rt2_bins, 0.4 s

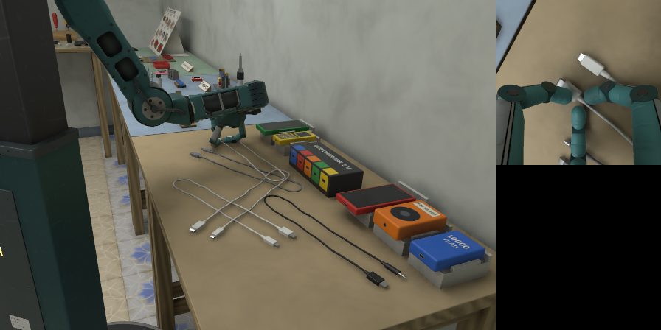R 451 -188 854, 26 35 -90, -55 -72 -44, 17, tips 0 -17 136, 15 9 136, -15 8 136. Base. Camera -637 -590 1296, 88 25 -41, 29 -96 2

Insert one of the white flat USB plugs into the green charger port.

0 128 128 125 128 128 128 242 128 132 128 124 127 128 132 127 128 128 128 128
